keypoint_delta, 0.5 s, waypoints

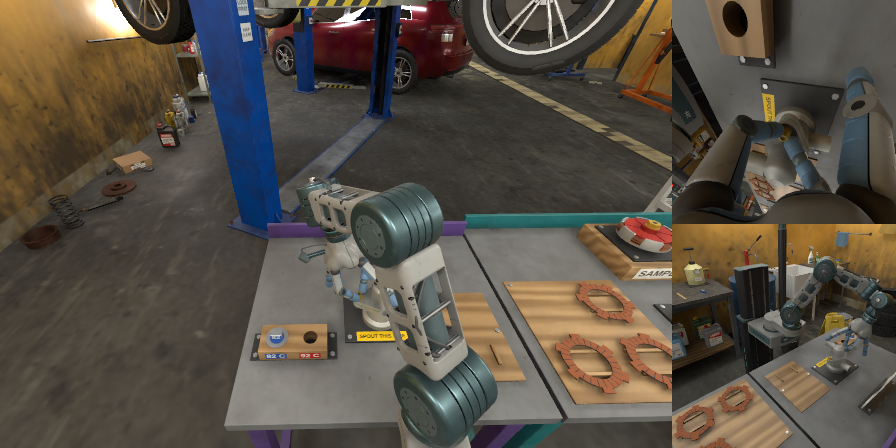R 57 594 488, 30 91 -27, 65 0 76, 8, tips 0 -14 156, 107 0 151, 0 14 156, -107 0 151. Base. Camera 1558, 0 61 79, 100 0 0

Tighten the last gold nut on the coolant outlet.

R512501510464499482493499478t500495499i506500496m500505500r496500497 B500500500
